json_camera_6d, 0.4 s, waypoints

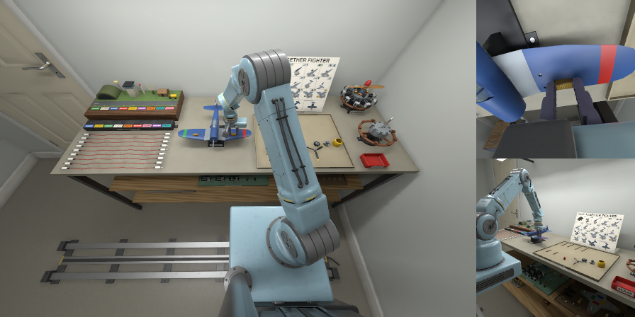R -36 -135 828, 0 55 83, 100 0 0, 24. Base. Camera 722, 0 -53 -85
{"arm": {"position": [-0.036, -0.135, 0.828], "rotation": [-0.004, -0.833, 0.554, 1.000, -0.003, 0.003], "gripper": 0.024}, "base": [0.000, 0.000, 0.000]}

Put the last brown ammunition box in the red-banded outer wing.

{"arm": {"position": [-0.036, -0.133, 0.831], "rotation": [-0.003, -0.847, 0.531, 1.000, -0.002, 0.002], "gripper": 0.000}, "base": [0.000, 0.000, 0.000]}
